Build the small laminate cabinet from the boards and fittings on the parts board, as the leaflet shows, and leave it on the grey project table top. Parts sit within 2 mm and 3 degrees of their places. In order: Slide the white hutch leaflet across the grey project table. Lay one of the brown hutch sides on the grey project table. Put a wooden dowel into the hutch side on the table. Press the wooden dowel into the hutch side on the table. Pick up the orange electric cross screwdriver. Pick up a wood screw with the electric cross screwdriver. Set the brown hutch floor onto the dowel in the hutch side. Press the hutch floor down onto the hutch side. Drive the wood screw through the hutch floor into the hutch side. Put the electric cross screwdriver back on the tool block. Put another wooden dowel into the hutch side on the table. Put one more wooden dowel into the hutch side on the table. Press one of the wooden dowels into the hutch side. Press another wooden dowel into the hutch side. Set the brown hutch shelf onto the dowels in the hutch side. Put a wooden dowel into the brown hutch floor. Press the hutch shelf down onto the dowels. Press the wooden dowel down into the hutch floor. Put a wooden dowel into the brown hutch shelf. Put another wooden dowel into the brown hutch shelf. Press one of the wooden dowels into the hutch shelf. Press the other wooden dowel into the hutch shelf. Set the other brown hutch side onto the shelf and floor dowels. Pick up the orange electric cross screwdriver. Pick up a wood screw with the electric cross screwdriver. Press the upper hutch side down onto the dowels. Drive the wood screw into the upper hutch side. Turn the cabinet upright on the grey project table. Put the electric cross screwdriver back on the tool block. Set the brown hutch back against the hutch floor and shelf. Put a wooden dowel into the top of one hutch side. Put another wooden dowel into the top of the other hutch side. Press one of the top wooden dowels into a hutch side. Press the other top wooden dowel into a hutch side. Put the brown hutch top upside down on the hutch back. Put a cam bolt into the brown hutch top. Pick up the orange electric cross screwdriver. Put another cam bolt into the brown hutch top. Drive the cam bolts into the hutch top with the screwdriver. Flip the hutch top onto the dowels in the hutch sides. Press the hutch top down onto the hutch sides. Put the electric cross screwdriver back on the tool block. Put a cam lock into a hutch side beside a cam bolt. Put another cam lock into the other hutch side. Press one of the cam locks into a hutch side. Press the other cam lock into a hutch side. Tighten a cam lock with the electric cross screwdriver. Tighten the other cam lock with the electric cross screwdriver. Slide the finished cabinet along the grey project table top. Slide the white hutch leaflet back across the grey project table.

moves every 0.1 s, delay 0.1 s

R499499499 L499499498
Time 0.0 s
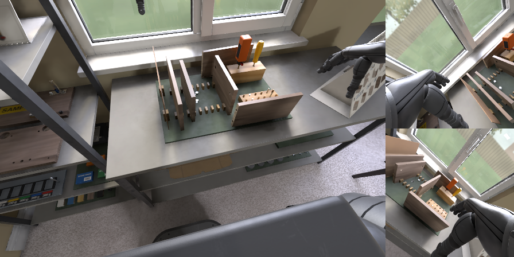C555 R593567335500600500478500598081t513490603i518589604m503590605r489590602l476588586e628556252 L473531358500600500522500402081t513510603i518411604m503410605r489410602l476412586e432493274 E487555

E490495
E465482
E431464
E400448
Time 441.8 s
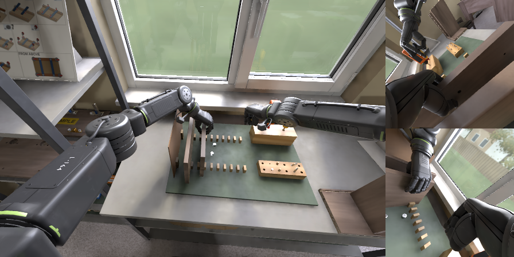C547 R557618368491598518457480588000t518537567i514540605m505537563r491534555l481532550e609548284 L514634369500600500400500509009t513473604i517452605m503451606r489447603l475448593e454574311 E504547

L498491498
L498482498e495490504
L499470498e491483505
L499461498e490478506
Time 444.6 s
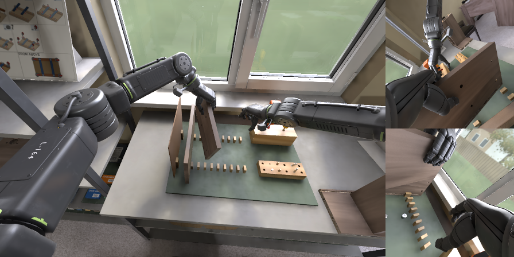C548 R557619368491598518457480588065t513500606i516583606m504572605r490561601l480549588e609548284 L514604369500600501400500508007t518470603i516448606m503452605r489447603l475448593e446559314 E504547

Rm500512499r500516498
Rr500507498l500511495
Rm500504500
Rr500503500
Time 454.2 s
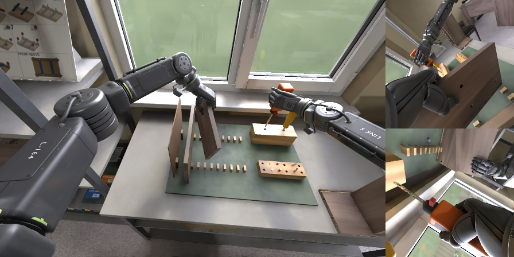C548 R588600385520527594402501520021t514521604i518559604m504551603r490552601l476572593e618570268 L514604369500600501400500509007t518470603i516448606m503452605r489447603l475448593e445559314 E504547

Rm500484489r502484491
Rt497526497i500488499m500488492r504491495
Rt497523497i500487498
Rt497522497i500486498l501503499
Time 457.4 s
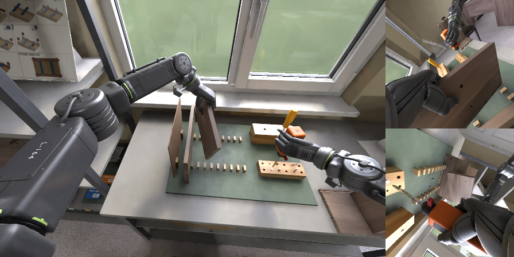C547 R582609339509533594400507507027t514516606i519564608m504548600r490547598l473570593e629566232 L514604369500600501400500509007t518470603i516448606m503452605r489447603l475448593e445559314 E504547

hold
hold
hold
hold
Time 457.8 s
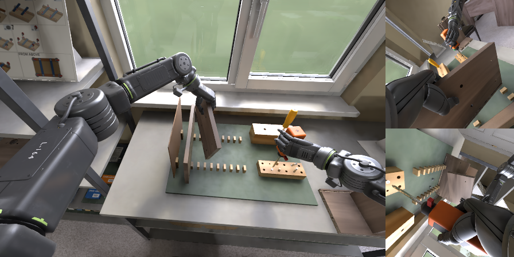C547 R582609339509533594400507507028t514516606i520566609m504548600r490547598l473570593e629566232 L514604369500600501400500509007t518470603i516448606m503452605r489447603l475448593e445559314 E504547

hold
hold
hold
hold
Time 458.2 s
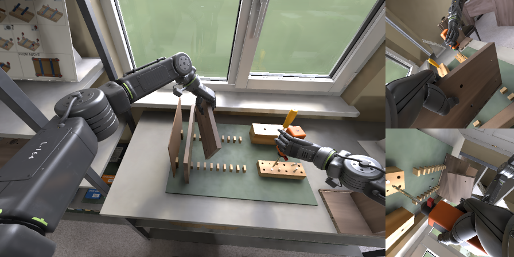C547 R582609339509533594400507507028t514516606i520566609m505548600r490547598l473570593e629566232 L514604369500600501400500509007t518470603i516448606m503452605r489447603l475448593e445559314 E504547

hold
hold
hold
hold
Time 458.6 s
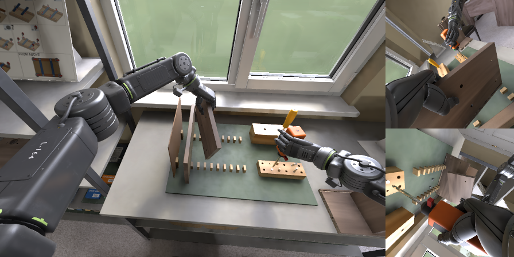C547 R582609339509533594401507507028t514516606i520566609m504548600r490547598l473570593e629566232 L514604369500600501400500509007t518470603i516448606m503452605r489447603l475448593e445559314 E504547

R500501497
R501503497
R501504496499500500500
R501504496499500501500
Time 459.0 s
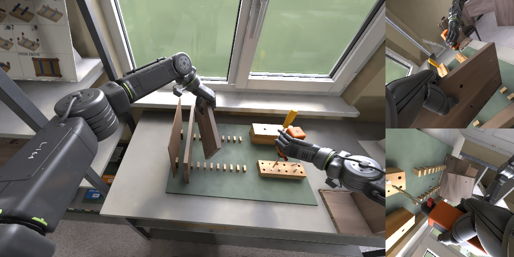C547 R582610339509533594400507507028t514516606i520566609m505548600r490547598l473570593e629567232 L514604369500600501400500509007t518470603i516448606m503452605r489447603l475448593e445559314 E504547

R500503496
R500503497
R499502497
R499502498
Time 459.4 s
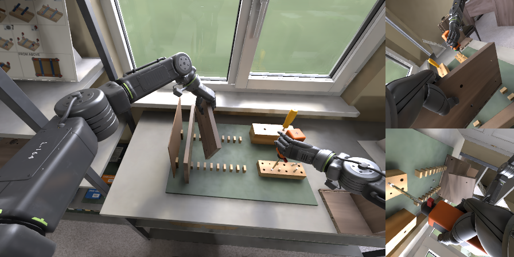C547 R582612338509534594400506507028t514516606i520566609m504548600r490547598l473570593e629568232 L514604369500600501400500509007t518470603i516448606m503452605r489447603l475448593e445559314 E504547

R499502498
R500502498
hold
R500502498
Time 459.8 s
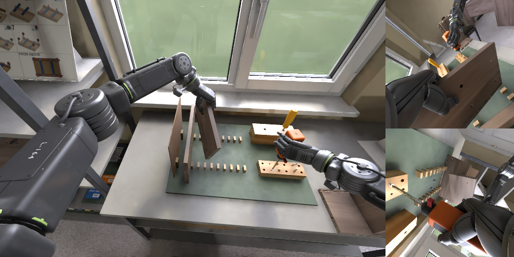C547 R582613338509534594400506507028t513516606i520566609m504548600r490547598l473570593e629569232 L514604369500600501400500509007t518470603i516448606m503452605r489447603l475448593e446559315 E504547

hold
hold
hold
R499495498
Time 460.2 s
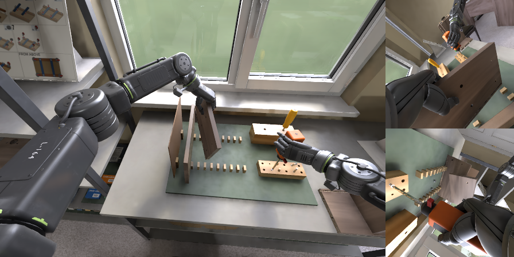C547 R582613338509534594400506507028t513516606i520566609m504548600r490547598l473570593e629569232 L514604369500600501400500509007t518470603i516448606m503452605r489447603l475448593e446559315 E504547

R499491498
R499486498
R499483498
R499482498
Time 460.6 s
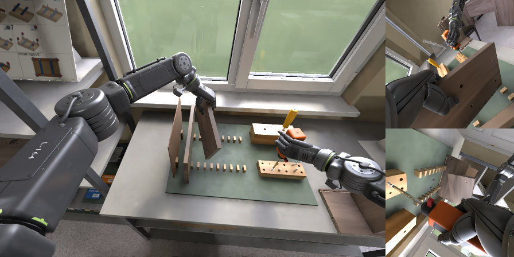C547 R582610338509534594400506507028t513516606i520566609m504548600r490547598l473570593e629568232 L514604369500600501400500509007t518470603i516448606m503452605r489447603l475448593e445559314 E504547

R500482498
R500481498
R500481498
R500483497
